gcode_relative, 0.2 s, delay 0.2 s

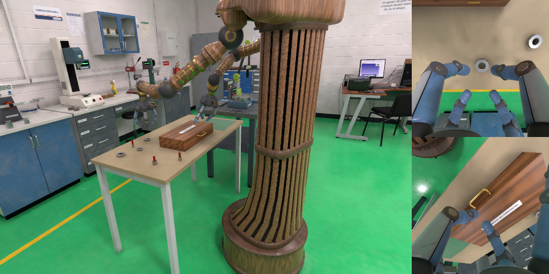R 442 150 189, 27 10 -96, 89 37 29, 17, tips 0 -19 179, 146 0 157, 0 18 179, -146 0 157. L 783 451 138, 0 1 -100, -93 38 1, 65, tips 0 43 179, 42 0 179, 0 -42 179, -43 0 179. Base. Camera -815 1125 641, 74 -57 -35, -62 -78 -4

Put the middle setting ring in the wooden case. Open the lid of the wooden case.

T1 G91 G1 X-3.4 Y-0.3 Z-9.6 A3.3 B-7.5 C-0.1 S17.5
T2 G91 G1 X0.2 Y0.5 Z-0.4 A0.0 B0.0 C0.0 S65.3
